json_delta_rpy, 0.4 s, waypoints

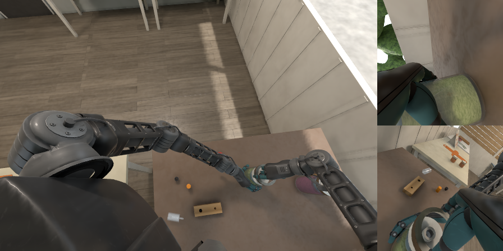R 490 -155 219, 0 0 -100, -86 51 0, 63, tips 15 -7 124, 15 96 126, 7 45 63, -10 43 56. L 486 -157 63, 79 -36 -49, 42 91 0, 96, tips 15 14 122, 21 -106 124, 4 -107 125, -12 -107 121. Base. Head 52 69. Camera 195 44 921, 22 28 -93, 78 -62 0

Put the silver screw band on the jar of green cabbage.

{"right": {"position": {"x": 0.0, "y": 0.0, "z": 0.1}, "grip": 0.50, "thumb": {"thumb_x": 0.3, "thumb_y": 30.8, "thumb_z": 3.0}, "index": {"index_x": 1.3, "index_y": -29.3, "index_z": 0.8}, "middle": {"middle_x": 0.0, "middle_y": 0.1, "middle_z": 0.0}, "ring": {"ring_x": 0.0, "ring_y": 0.1, "ring_z": 0.0}}, "left": {"grip": 0.94, "thumb": {"thumb_x": 0.0, "thumb_y": -0.8, "thumb_z": 0.0}, "index": {"index_x": 0.0, "index_y": -0.3, "index_z": 0.2}, "middle": {"middle_x": 0.0, "middle_y": 9.8, "middle_z": 0.2}, "ring": {"ring_x": 0.1, "ring_y": 8.3, "ring_z": 0.5}}, "base": {"forward": 0.0, "left": 0.1, "turn_left": 0.0}}
